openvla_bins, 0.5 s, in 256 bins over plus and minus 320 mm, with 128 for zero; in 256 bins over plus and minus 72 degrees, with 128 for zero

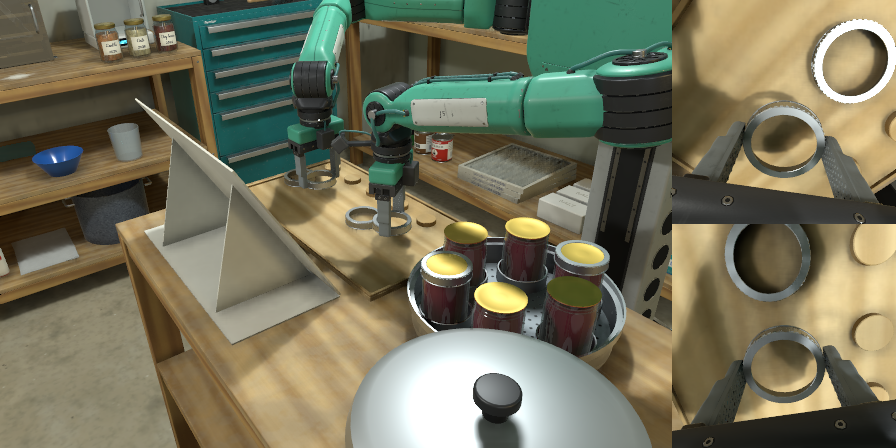R -36 -101 1203, 5 87 49, 82 -32 48, 71. L 102 -9 1022, 5 88 48, 38 -46 80, 71. Base. Camera 1326, -5 -87 -49

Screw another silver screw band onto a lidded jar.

153 120 77 124 64 92 145 149 117 82 125 71 97 144 128 128 128
